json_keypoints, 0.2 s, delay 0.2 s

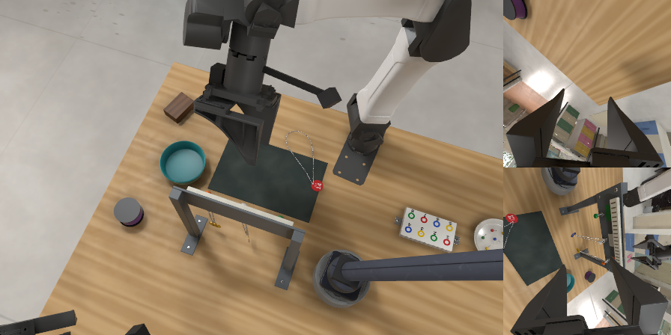R 209 -85 232, -9 61 -79, -7 79 61, 75. L 341 297 124, 42 -5 -91, -55 78 -30, 75. Camera 83 187 842, 18 -36 -92, -90 -44 -1
{"right": {"points": [220.7, -158.2, 326.6, 212.7, -122.7, 202.7, 206.0, -48.0, 261.0]}, "left": {"points": [290.5, 302.6, 233.2, 314.5, 334.0, 110.3, 366.9, 259.9, 138.4]}}

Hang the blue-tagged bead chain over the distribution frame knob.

{"right": {"points": [221.3, -163.8, 327.3, 213.5, -127.9, 203.6, 206.7, -53.4, 262.1]}, "left": {"points": [290.5, 302.5, 233.2, 314.6, 333.9, 110.3, 366.9, 259.7, 138.4]}}
